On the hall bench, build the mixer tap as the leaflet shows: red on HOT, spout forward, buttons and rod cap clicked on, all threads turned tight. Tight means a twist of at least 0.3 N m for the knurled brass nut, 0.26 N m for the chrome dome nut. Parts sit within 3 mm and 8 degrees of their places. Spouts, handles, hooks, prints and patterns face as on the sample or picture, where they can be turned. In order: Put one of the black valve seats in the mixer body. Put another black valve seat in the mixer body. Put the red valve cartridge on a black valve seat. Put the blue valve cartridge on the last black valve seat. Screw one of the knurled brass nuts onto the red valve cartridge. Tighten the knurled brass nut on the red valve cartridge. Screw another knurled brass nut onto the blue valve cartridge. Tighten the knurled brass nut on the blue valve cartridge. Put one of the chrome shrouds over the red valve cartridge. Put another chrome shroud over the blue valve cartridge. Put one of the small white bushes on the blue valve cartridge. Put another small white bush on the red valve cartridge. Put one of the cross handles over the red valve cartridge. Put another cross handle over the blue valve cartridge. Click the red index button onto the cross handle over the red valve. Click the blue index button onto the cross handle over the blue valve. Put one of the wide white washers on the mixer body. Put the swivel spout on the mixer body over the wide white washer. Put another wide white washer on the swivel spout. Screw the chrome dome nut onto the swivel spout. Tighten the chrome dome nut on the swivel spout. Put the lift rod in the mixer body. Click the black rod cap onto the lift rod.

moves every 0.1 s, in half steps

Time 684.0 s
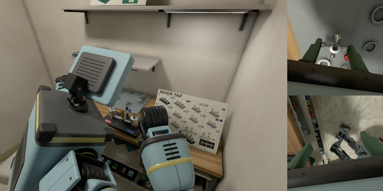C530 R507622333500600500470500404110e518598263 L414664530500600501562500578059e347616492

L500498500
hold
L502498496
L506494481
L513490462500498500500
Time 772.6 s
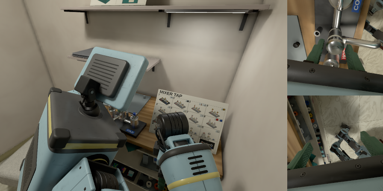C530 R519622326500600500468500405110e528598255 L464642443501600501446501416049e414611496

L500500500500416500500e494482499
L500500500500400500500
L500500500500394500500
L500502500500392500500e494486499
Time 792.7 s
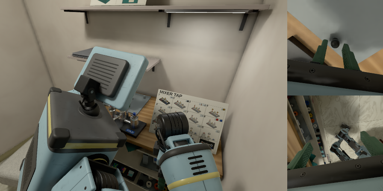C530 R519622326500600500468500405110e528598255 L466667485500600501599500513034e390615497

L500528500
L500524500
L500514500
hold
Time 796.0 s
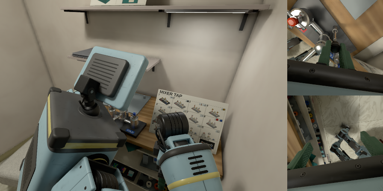C530 R519622326500600500468500405110e528598255 L471630454500600501599499513019e409598495

hold
L500514500
L500526500
L499530498501500502500
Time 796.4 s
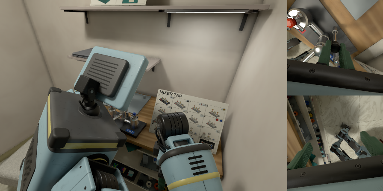C530 R519622326500600500468500405110e528598255 L471634454500600501599500513019e409599495

L499526498
L500522500
L500518500
L500516500
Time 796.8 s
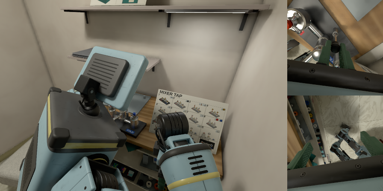C530 R519622326500600500468500405110e528598255 L471638454500600501599500513019e409601496

L500514500
hold
L500506500
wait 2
L500516500
L500526500
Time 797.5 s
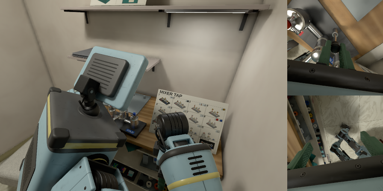C530 R519622325500600500468500405110e528598255 L471639454501600501599499513019e408602496

L498536501
L498544501
L498546501
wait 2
L498536501
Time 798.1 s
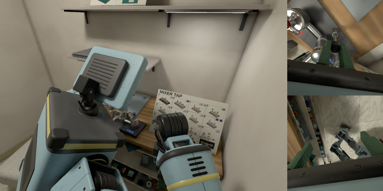C530 R519622325500600500468500405110e528598255 L471639454502600502599498514019e408603496

L498526501
L498514501e497496500
L500506500498500501514e499494498
L500504500
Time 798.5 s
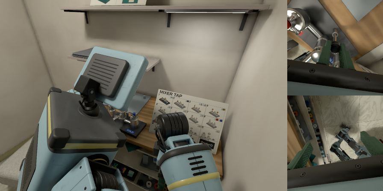C530 R519623325500600500468500405110e528598255 L471639454501600501599499514019e408602496

hold
hold
L500496500
L500480500
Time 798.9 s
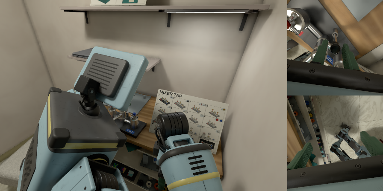C530 R519622326500600500468500405110e528598255 L471640454500600501599499514033e408602496

L498462501500500500540
L492456496500500500540
L482456489500500500538
L461450477
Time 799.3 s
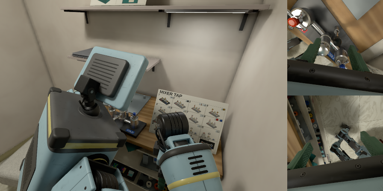C530 R519622326500600500468500405110e528598255 L469631453501600501599499514071e408599495

L443442470
L446448473e475470493
L460462479
L479482488
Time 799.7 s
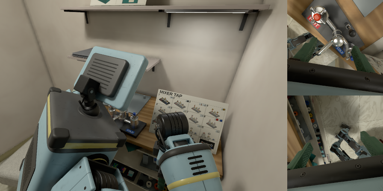C530 R519622325500600500468500405110e528598255 L459620447501600501599499514080e403593494

hold
hold
hold
L500500500
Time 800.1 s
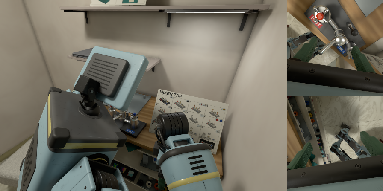C530 R519622326500600500468500405110e528598255 L458620447501600501599499514080e403593494

hold
hold
hold
hold
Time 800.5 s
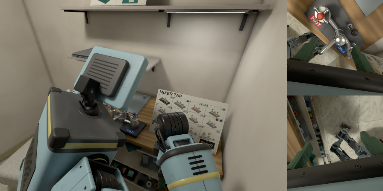C530 R519622326500600500468500405110e528598255 L458620447501600501599499514080e403593494

hold
hold
hold
hold
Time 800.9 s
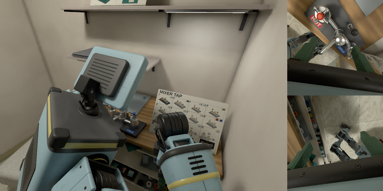C530 R519622326500600500468500405110e528598255 L458620447501600501599499514080e403593494

done
